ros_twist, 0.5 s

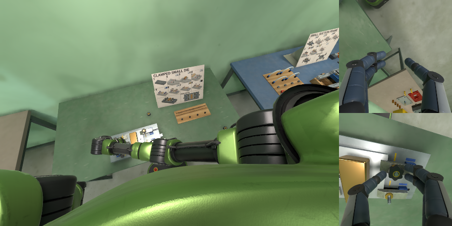R 306 266 93, -5 13 -99, -33 93 14, 38, tips 0 -28 145, 12 27 147, -12 27 147. L 89 718 351, 0 0 -100, -80 60 0, 40, tips 0 29 145, 12 -28 146, -12 -29 147. Base. Camera 92 -11 957, 42 -11 -90, -25 -97 0

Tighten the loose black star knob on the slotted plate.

right_twist: {linear: {x: 0.000, y: 0.008, z: 0.000}, angular: {x: 0.00, y: 0.01, z: 2.15}}
right_gripper: {position: 0.038}
right_thumb: {thumb_x: 0.000, thumb_y: 0.000, thumb_z: 0.000}
right_index: {index_x: 0.000, index_y: 0.000, index_z: 0.000}
right_middle: {middle_x: 0.000, middle_y: 0.000, middle_z: 0.000}
left_twist: {linear: {x: 0.000, y: 0.000, z: 0.000}, angular: {x: 0.00, y: 0.00, z: 0.00}}
left_gripper: {position: 0.041}
left_thumb: {thumb_x: 0.000, thumb_y: 0.000, thumb_z: 0.000}
left_index: {index_x: 0.000, index_y: 0.000, index_z: 0.000}
left_middle: {middle_x: 0.000, middle_y: 0.000, middle_z: 0.000}
cmd_vel: {linear: {x: 0.000, y: 0.000}, angular: {z: 0.000}}
